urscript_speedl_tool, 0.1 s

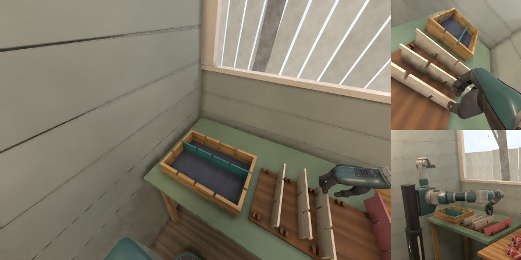R 482 472 199, 0 100 0, -84 0 53, 18, tips 15 30 125, 24 63 126, 6 63 125, -10 40 66, -22 39 60. Base. Camera 571, 0 67 75, 100 0 0

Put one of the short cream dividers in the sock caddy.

speedl(in_tool([-0.001, -0.003, 0.066, 0.00, 0.00, 0.00]), a=5)
rq_move(208)
set_thumb([0.000, 0.000, 0.000])
set_index([0.000, 0.000, 0.000])
set_middle([0.000, 0.000, 0.000])
set_ring([0.000, 0.000, 0.000])
set_little([0.000, 0.000, 0.000])
set_base([0.000, 0.000, 0.00])
